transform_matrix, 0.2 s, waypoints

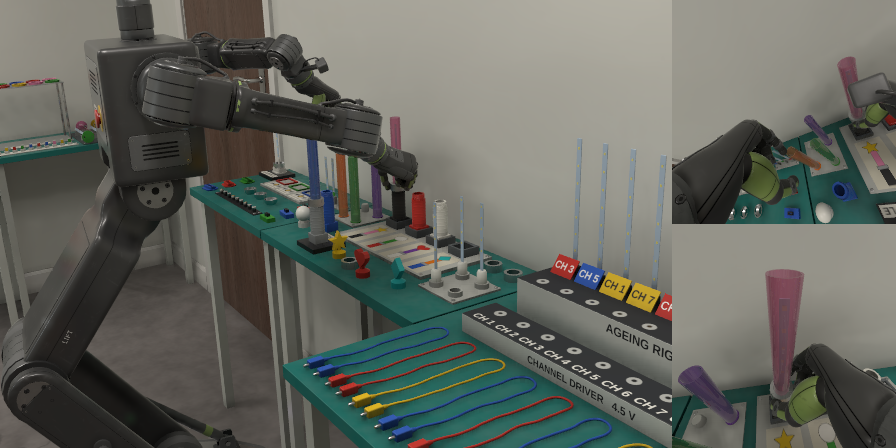R 596 113 862, 18 54 -82, 95 -31 0, 17, tips 14 24 124, 15 69 125, 7 43 70, -10 40 62, -21 39 56. L 473 239 985, 0 0 -100, -92 -39 0, 20, tips 15 -22 124, 15 -72 125, 6 -43 74, -10 -40 66, -21 -39 59. Base. Camera -184 -1518 1352, 34 89 -31, 93 -37 -6
right matrix: 0.260 0.949 0.177 0.596 0.779 -0.314 0.543 0.113 0.571 -0.003 -0.821 0.862; gripper: 0.017; thumb: 0.014 0.024 0.124; index: 0.015 0.069 0.125; middle: 0.007 0.043 0.070; ring: -0.010 0.040 0.062; little: -0.021 0.039 0.056
left matrix: 0.388 -0.922 -0.003 0.473 -0.922 -0.388 -0.004 0.239 0.002 0.005 -1.000 0.985; gripper: 0.020; thumb: 0.015 -0.022 0.124; index: 0.015 -0.072 0.125; middle: 0.006 -0.043 0.074; ring: -0.010 -0.040 0.066; little: -0.021 -0.039 0.059
base: 0.000 0.000 0.000

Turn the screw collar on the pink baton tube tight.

right matrix: 0.396 0.878 0.270 0.595 0.720 -0.479 0.501 0.114 0.570 -0.004 -0.822 0.862; gripper: 0.002; thumb: 0.015 0.027 0.124; index: 0.016 0.066 0.124; middle: 0.007 0.043 0.069; ring: -0.010 0.040 0.061
left matrix: 0.388 -0.922 -0.003 0.473 -0.922 -0.388 -0.003 0.240 0.001 0.004 -1.000 0.985; gripper: 0.021; thumb: 0.015 -0.023 0.124; index: 0.015 -0.071 0.125; middle: 0.006 -0.044 0.074
